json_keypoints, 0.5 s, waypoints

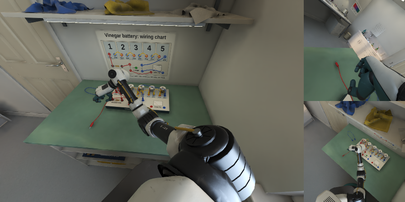R 602 -163 999, 21 20 -96, 30 92 26, 14, tips 17 27 106, 17 67 108, 6 44 74, -10 41 66, -22 39 59. Base. Head -45 45. Camera 59 -61 1483, 49 -50 -72, -71 -71 1
{"arm": {"points": [576.8, -187.1, 1113.7, 597.2, -178.1, 994.6, 607.2, -147.2, 1003.4], "thumb": [17.4, 26.8, 106.4], "index": [17.5, 67.0, 108.0], "middle": [5.8, 43.8, 74.1], "ring": [-10.0, 40.5, 65.6], "little": [-21.6, 38.8, 59.2]}, "base": [0.0, 0.0, 0.000], "head": [-0.783, 0.785]}

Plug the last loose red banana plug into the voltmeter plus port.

{"arm": {"points": [657.2, -111.4, 1058.6, 620.3, -81.9, 947.1, 645.5, -60.0, 949.6], "thumb": [17.5, 26.6, 106.4], "index": [17.3, 66.3, 107.8], "middle": [5.7, 43.7, 73.8], "ring": [-10.0, 40.6, 65.8], "little": [-20.8, 39.0, 58.6]}}
